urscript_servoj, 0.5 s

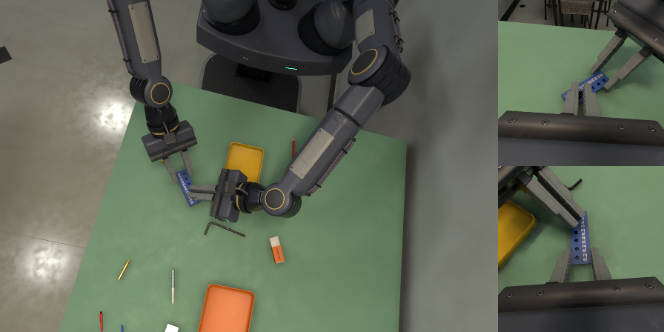R joints 21 37 14 107 22 6 106, 560 -193 818, 53 37 -77, 57 -82 0, 29. L joints -13 74 5 51 37 57 79, 605 -153 834, -8 -82 -57, -100 9 1, 7. Torso joints 444. Camera 796 -132 1655, -32 11 -94, -13 98 16
servoj([0.3706, 0.6503, 0.2477, 1.8697, 0.3892, 0.1116, 1.8463]) # right
rq_move(188) # right
servoj([-0.2236, 1.2986, 0.0905, 0.8889, 0.6436, 0.9891, 1.3748]) # left
rq_move(240) # left
set_torso([0.444])

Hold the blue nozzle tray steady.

servoj([0.3701, 0.6513, 0.2470, 1.8695, 0.3890, 0.1098, 1.8463]) # right
rq_move(200) # right
servoj([-0.2172, 1.3056, 0.0920, 0.8923, 0.6443, 0.9834, 1.3645]) # left
rq_move(244) # left
